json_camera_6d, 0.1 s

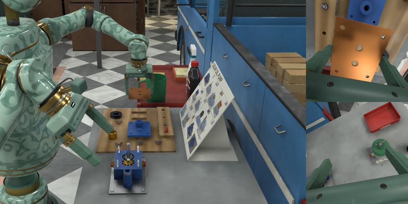R -115 91 826, 67 68 30, -12 50 -86, 110. L -59 -46 1630, 0 91 42, -100 2 -4, 96. Base. Camera 763, 1 -92 -40
{"right": {"position": [-0.115, 0.091, 0.826], "rotation": [0.728, -0.541, -0.421, -0.122, 0.501, -0.857], "gripper": 0.110}, "left": {"position": [-0.059, -0.046, 1.630], "rotation": [0.045, 0.416, -0.908, -0.999, 0.018, -0.041], "gripper": 0.096}, "base": [0.000, 0.000, 0.000]}

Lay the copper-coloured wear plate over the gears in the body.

{"right": {"position": [-0.114, 0.092, 0.826], "rotation": [0.729, -0.540, -0.421, -0.122, 0.502, -0.856], "gripper": 0.110}, "left": {"position": [-0.052, -0.024, 1.569], "rotation": [0.043, 0.413, -0.909, -0.999, 0.017, -0.040], "gripper": 0.086}, "base": [0.000, 0.000, 0.000]}
